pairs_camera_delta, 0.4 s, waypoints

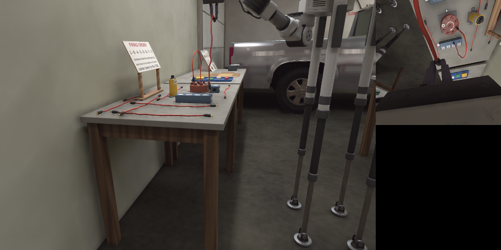R 148 -601 1325, 11 81 57, -96 -6 26, 14. Base. Camera 1102, -3 -95 -31

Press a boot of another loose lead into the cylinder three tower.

position x=+14 y=+147 z=-63 rotation rx=-17.8 ry=+10.7 rz=+11.0 grip=-14 | base forward=+0 left=+0 turn_left=+0.0
